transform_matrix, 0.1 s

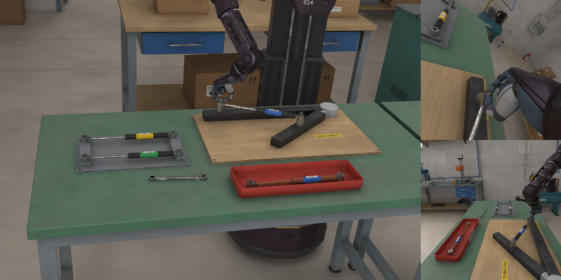R 427 -375 66, 0 0 -100, -42 -91 0, 2, tips 14 28 89, 16 48 91, 5 37 54, -9 34 49, -18 34 44. Base. Camera 2119 -576 843, -87 9 -48, 7 100 6
matrix: 0.910 -0.415 -0.003 0.427 -0.415 -0.910 0.003 -0.375 -0.004 -0.002 -1.000 0.066; gripper: 0.002; thumb: 0.014 0.028 0.089; index: 0.016 0.048 0.091; middle: 0.005 0.037 0.054; ring: -0.009 0.034 0.049; little: -0.018 0.034 0.044
base: 0.000 0.000 0.000

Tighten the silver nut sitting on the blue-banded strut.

matrix: 0.776 -0.631 -0.001 0.430 -0.631 -0.776 -0.004 -0.376 0.002 0.004 -1.000 0.067; gripper: 0.000; thumb: 0.014 0.029 0.089; index: 0.015 0.047 0.090; middle: 0.005 0.036 0.054; ring: -0.008 0.034 0.049; little: -0.017 0.034 0.044
